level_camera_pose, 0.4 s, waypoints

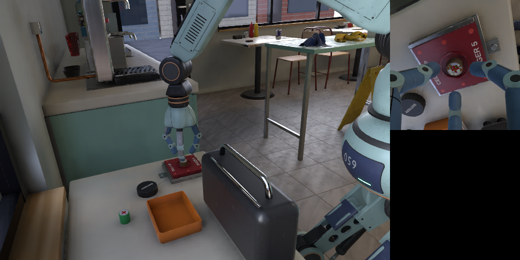R -60 392 771, 0 100 0, 85 0 -52, 44, tips 0 -30 147, 26 15 147, -26 15 146. Base. Camera 458, -2 39 92, 100 6 0
R485598443500600500585500448044t500500500i500500500m500500500 B500500500

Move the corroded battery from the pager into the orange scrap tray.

R485604443500600500585500448038t500502500i498499500m502499500
